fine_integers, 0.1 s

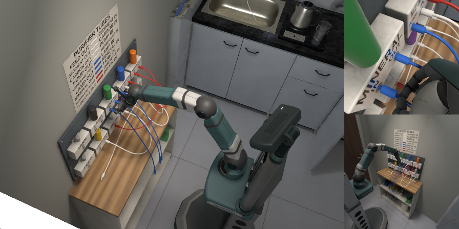R 714 -3 1085, 44 57 -70, 6 -79 -61, 0, tips 18 44 106, 18 59 107, 7 45 63. Base. Camera 115 889 2517, 18 -57 -80, -92 -38 6
71409,-328,108471,-24157,1182,-5844,0,1807,4418,10634,1831,5851,10705,666,4469,6291,0,0,0

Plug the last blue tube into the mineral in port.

72470,-198,108360,-24147,1155,-5849,0,2008,5922,9541,2129,4455,9910,663,4466,6301,9,0,-1
